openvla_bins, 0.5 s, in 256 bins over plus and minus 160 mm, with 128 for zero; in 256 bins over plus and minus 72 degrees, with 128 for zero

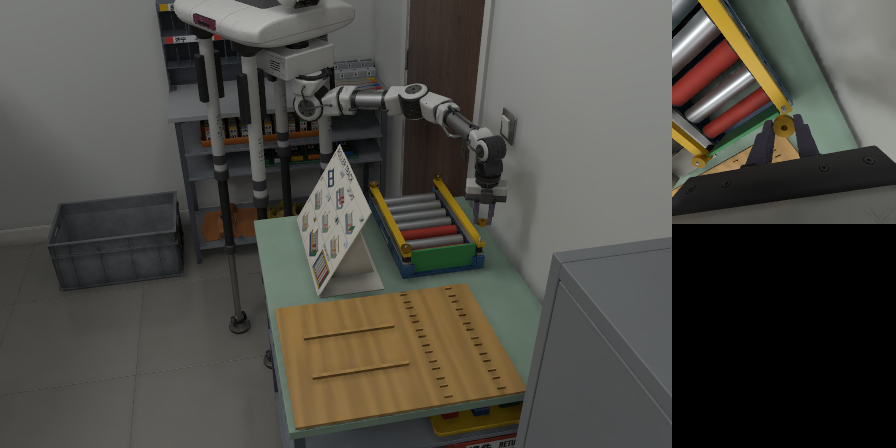R 419 -13 1865, 2 84 54, 99 7 -14, 27. Base. Camera 1169, -2 -84 -54

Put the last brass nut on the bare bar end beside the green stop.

128 145 139 128 128 128 44 128 128 128
